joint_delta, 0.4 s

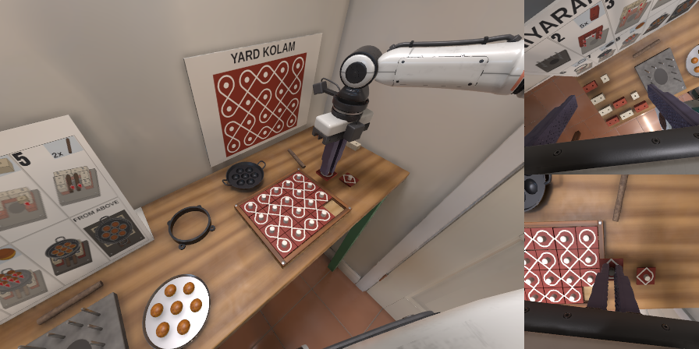R joints 114 53 -118 96 103 -80 27, 485 -307 71, 1 0 -100, 20 -98 0, 10. L joints 31 117 -8 117 123 -100 21, 276 430 238, 0 0 -100, 0 -100 0, 128. Torso joints 328. Base. Head -16 45. Camera 148 -22 450, 68 -19 -71, -27 -96 0

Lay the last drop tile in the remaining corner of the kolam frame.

R541583472686468505604490 L499500502500500500500500 B500500500
